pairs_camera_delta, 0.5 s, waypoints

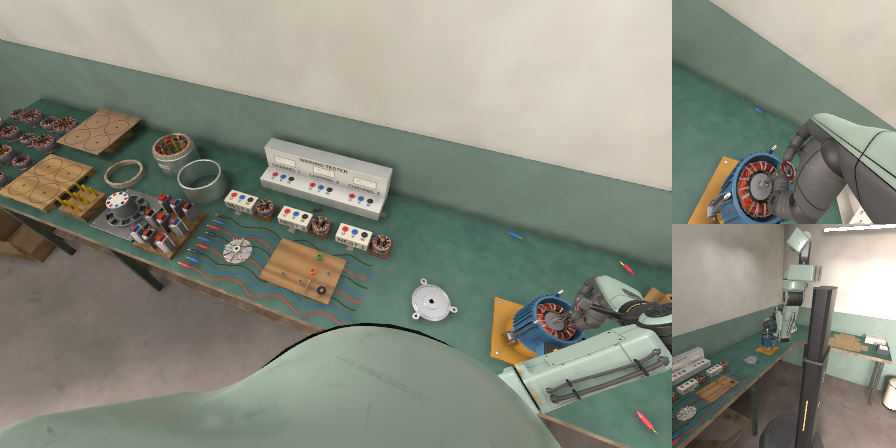R 565 202 704, -3 56 83, 58 -66 47, 13, tips 22 33 129, 24 77 131, 8 54 76, -13 52 67. Base. Head 19 54. Camera 923, 0 -58 -81

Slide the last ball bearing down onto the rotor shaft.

position x=+1 y=+2 z=+4 rotation rx=-0.1 ry=+0.6 rz=-0.2 grip=-3 thumb thumb_x=+0 thumb_y=+1 thumb_z=+0 index index_x=+0 index_y=-3 index_z=-2 middle middle_x=+0 middle_y=+0 middle_z=+4 ring ring_x=+0 ring_y=-2 ring_z=+4 | base forward=+0 left=+0 turn_left=+0.0 | head pan=-0.1 tilt=+0.0
